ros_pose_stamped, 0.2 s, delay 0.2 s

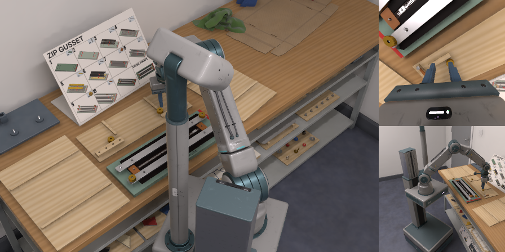R 460 402 68, 1 0 -100, -55 83 -1, 32. Base. Camera -816 -141 1379, 65 23 -72, 34 -94 0
pose: {position: {x: 0.4604, y: 0.4024, z: 0.0682}, orientation: {x: -0.289, y: 0.957, z: -0.003, w: 0.004}}
gripper: {position: 0.0324}
base: {forward: 0.0000, left: 0.0000, turn_left: 0.000}

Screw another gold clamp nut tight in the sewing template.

pose: {position: {x: 0.4592, y: 0.4299, z: 0.0679}, orientation: {x: -0.541, y: 0.841, z: -0.003, w: 0.003}}
base: {forward: 0.0000, left: 0.0002, turn_left: 0.000}
